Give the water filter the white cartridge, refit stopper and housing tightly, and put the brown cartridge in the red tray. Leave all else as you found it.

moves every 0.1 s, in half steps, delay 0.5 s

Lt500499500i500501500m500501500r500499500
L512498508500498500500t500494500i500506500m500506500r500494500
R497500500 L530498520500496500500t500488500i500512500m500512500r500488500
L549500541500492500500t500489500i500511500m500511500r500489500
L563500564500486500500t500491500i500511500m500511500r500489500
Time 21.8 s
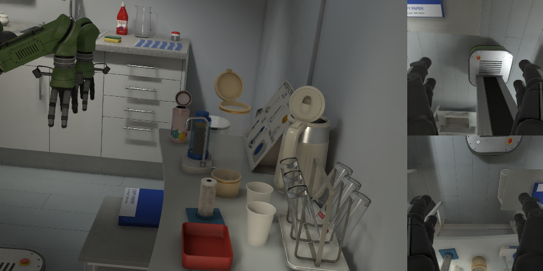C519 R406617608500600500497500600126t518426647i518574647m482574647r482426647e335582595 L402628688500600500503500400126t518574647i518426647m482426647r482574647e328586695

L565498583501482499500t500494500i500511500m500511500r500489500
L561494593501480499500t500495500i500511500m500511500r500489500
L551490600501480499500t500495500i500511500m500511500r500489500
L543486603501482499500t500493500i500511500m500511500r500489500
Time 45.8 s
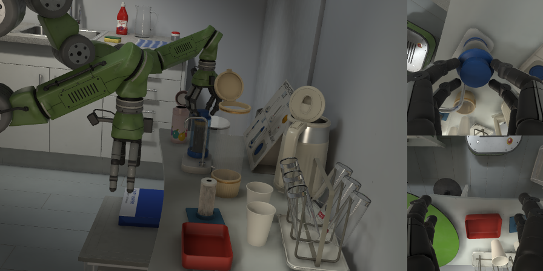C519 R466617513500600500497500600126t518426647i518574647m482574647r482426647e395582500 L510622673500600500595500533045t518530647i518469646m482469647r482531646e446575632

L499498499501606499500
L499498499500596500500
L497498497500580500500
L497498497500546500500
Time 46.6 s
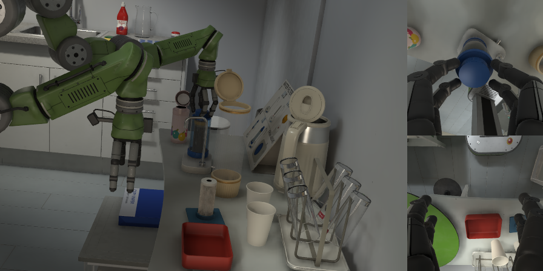C519 R466617513500600500497500600126t518426647i518574647m482574647r482426647e395582500 L510622673500600500532500405045t518530647i518469646m482469647r482531646e445568632

Li500510500m500505500r500489500
Lt500494500i500506500m500506500r500494500
Lt500499499i500503499m500502499r500498499
Lt500490497i500516495m500516495r500486495
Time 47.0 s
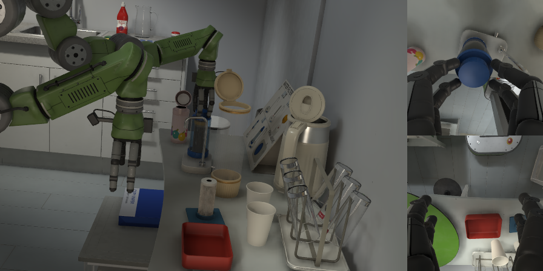C519 R466617513500600500497500600126t518426647i518574647m482574647r482426647e395582500 L510621673500600500519500402045t518530647i518469646m482470647r482531646e445568632

Lt500481493i500529488m500528489r500473489
Lt500481493i500529488m500527489r500474489
Lt500481492i500530487m500529488r500473488
Lt500480492i500532486m500530487r500471487
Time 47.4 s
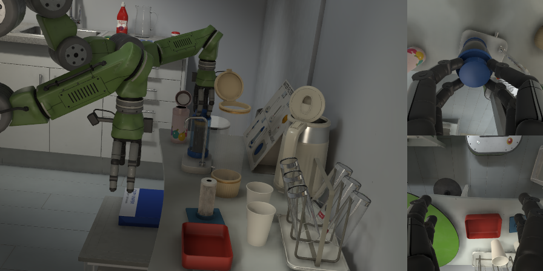C519 R466617513500600500497500600126t518426647i518574647m482574647r482426647e395582500 L510621673500600500520500402034t518524647i518475647m482475647r482523647e445568632

hold
Lr500472487
Lt499481492i500530487m500529487r500473488
L499496499500496500500
L497496497500472500500t499482493m500528488r500474489
L497496497501444499500t500485494i500526489m500524490r500477490
L498496496501420499500t500488496i500522492m500520493r500482493
L498496496500406500500t500486495i500524491m500523492r500479492
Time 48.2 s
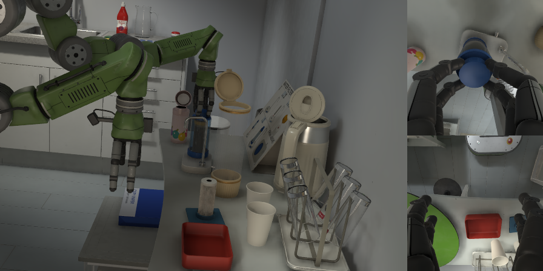C519 R466617513500600500497500600126t518426647i518574647m482574647r482426647e395582500 L510622673500600500519500402029t519522646i518477646m482478646r482521646e445568632

L497496497499400499500t499483494i500528489m500526490r500476490
L497496497500398500500t499481492i500531486m500529487r500473488
L497496497500398500500i500530487
L497496497500398500500m500528488
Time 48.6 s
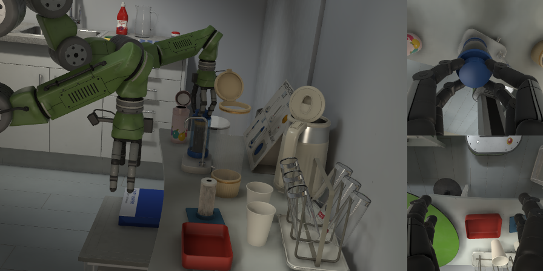C519 R466617513500600500497500600126t518426647i518574647m482574647r482426647e395582500 L510622673500600500554500416029t519522646i518477646m482477646r482521646e445570632

L497496497500398500500
L497496497500398500500
L497496497500398500500
L497496497500398500500
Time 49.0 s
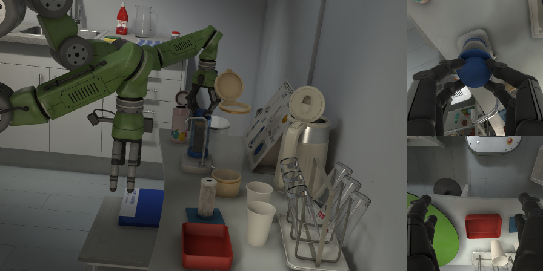C519 R466617513500600500497500600126t518426647i518574647m482574647r482426647e395582500 L510622673500600500597500477029t519522646i518477646m482478646r482521646e446573632

L496496496500398500500
L496496496500398500500
L498496496500398500500
L498496496499398501500
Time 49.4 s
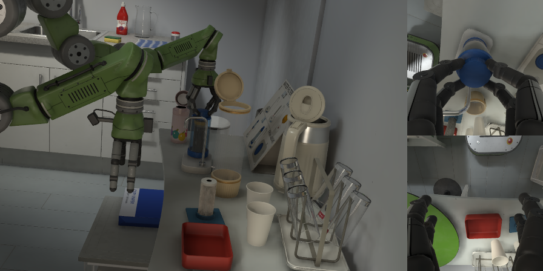C519 R466617513500600500497500600126t518426647i518574647m482574647r482426647e395582500 L510622673500600500586500551029t519522646i518477646m482478646r482521646e446576632

L497496494499398501500
L498496496500398500500
L497496494500398500500
L497496494500398500500
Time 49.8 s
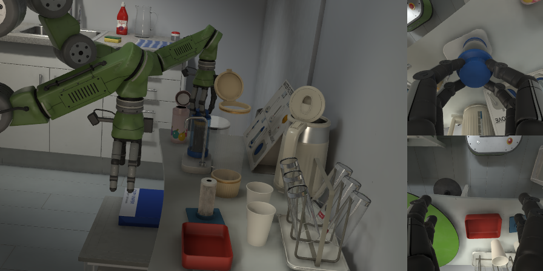C519 R466617513500600500497500600126t518426647i518574647m482574647r482426647e395582500 L510621673500600500526500597029t519522646i518477646m482478646r482521646e447579633

L500496494499398499500
L500496494499398499500
L500496494500398500500
L500494494500400500500
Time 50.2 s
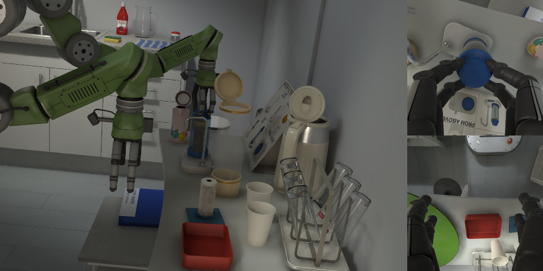C519 R466617513500600500497500600126t518426647i518574647m482574647r482426647e395582500 L510621673500600500451500587029t519522646i518477646m482478646r482521646e447581633

L500494494499400499500t500480492i501530487m501528488r501472488
L500494494499398499500
L500494494500398500500
L498494496500400500500
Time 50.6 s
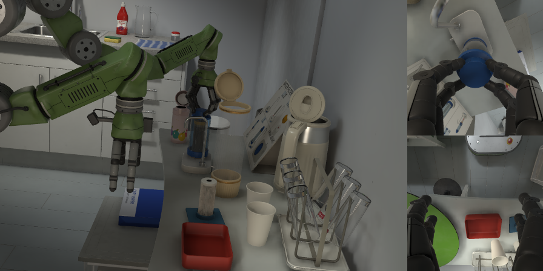C519 R466617513500600500497500600126t518426647i518574647m482574647r482426647e395582500 L510621673500600500404500529029t519522646i518477646m482478646r482521646e448583634

L497494497499414499500
L496494499499432499500
L499492499500460500500
L499492499
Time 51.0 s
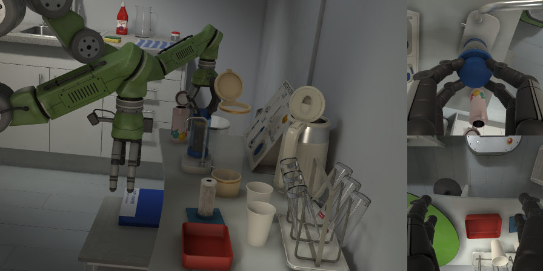C519 R466617513500600500497500600126t518426647i518574647m482574647r482426647e395582500 L510621673500600500411500454029t519522646i518477646m482478646r482521646e449584634

Lt499483493i501526489m501524490r501476490
L497496497t499487495i501521492m501519493r501481493
Li501521492m501519493r501481493
Lt499486495i501522492m501520493r501480493
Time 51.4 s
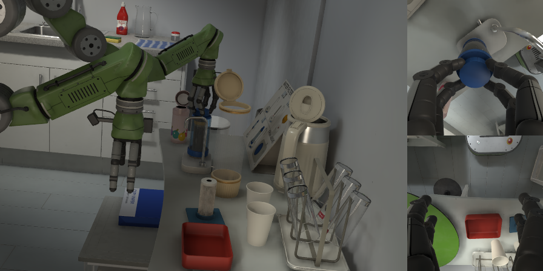C519 R466617513500600500497500600126t518426647i518574647m482574647r482426647e395582500 L510620673500600500445500417029t519522646i518477646m482478646r482521646e449585634

Lt499485495i501522491m501520492r501479492
Li501523491m501521492r501478492
L497498497i501523491m501521492r501478492
Li501522491m501521492r501479492
Li501522491m501521492r501479492
Li501522491m501520492r501479492
Li501522491m501520492r501479492
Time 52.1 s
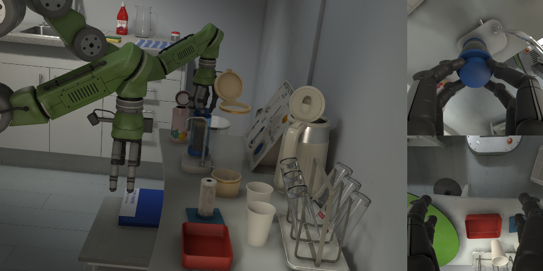C519 R466617513500600500497500600126t518426647i518574647m482574647r482426647e395582500 L510620673500600500445500417029t519523646i518477646m482478646r482522646e449584634

Li501522491m501520492r501479492
L497484497i501522491m501520492r501479492
L497464497i501522491m501520492r501479492
L499438499i501522491m501520492r501479492
L497414497i501522491m501521492r501479492
L497398497t499482493i501526489m501525490r501475490
L497390497t499480492i501529487m501528488r501472488
L499390499t499478491i501531486m501529487r501470486
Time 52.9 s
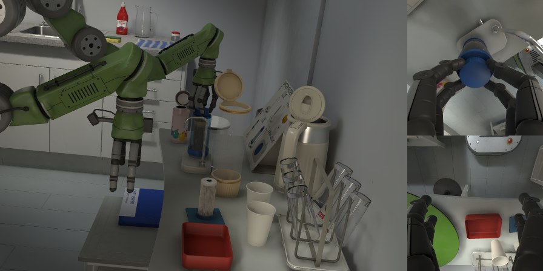C519 R466617513500600500497500600126t518426647i518574647m482574647r482426647e395582500 L510618673500600500445500417029t519523646i518477646m482478646r482522646e449582634

L497404503500502500500i501531486m501529487r501470486
L493426513500504500500i501531486m501529487r501470487
L488458530500504500500i501531486m501529487r501471487e499454518
L482486552500504500500t500479491i501531486m501529487r501471487e498476528
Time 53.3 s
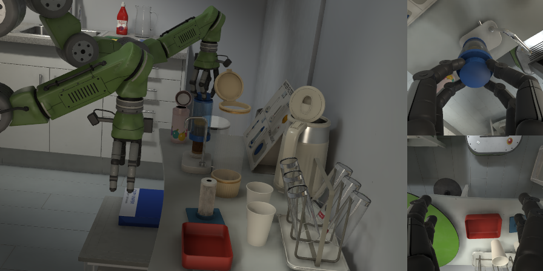C519 R466617513500600500497500600126t518426647i518574647m482574647r482426647e395582500 L510600673500600500445500417029t518523646i518477646m482478646r482521646e449562634

L475512573500506500500i501530486m501529487r501471487e496498540
L472534583501508499500i501531486m501529487r501471487e494514544
L474556577501510499500i501531486m501530487r501470487
L478574564501510499500i502532485m502530486r502470486
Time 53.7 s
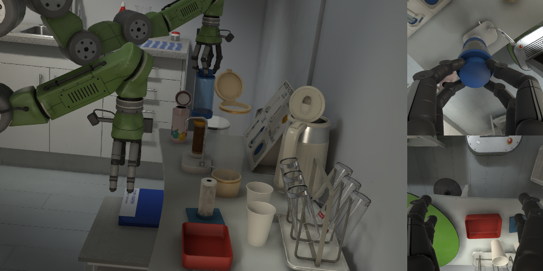C519 R466617513500600500497500600126t518426647i518574647m482574647r482426647e395582500 L509583675500600500443500418029t518522646i518478646m482478646r482521646e449547636

L483590547501510499500i502532485m502530486r502470486
L487600532501510499500i502531485m502530486r502470486
L491606519501508499500t499479491i502531485m502530486r502470486
L493602510503508497500i502532485m502530486r502470486
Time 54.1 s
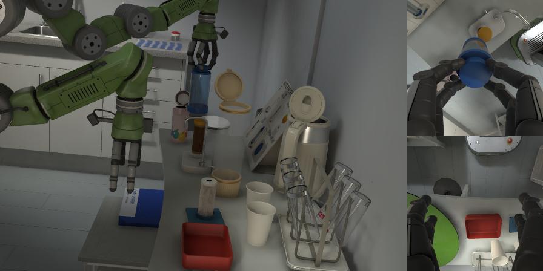C519 R466617513500600500497500600126t518426647i518574647m482574647r482426647e395582500 L504587691500600499439499421028t519522646i518477646m482478646r482521646e448549645

L496592504503508497500i502532485m502530486r502469486
L497574500i502532485m502530486r502469486
L498550496i502532485m502530486r502469486
L498528496i502532486m502530486r502469486
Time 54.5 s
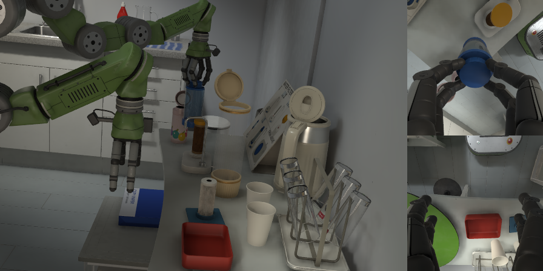C519 R466617513500600500497500600126t518426647i518574647m482574647r482426647e395582500 L501608701499600499434499425028t519522646i518478646m482479646r482521646e447561649

L498510496i502532486m502530486r502469486
L497500497i502532485m502530486r502469486
Li502532485m502530486r502469486
Li502532485m502530486r502470486
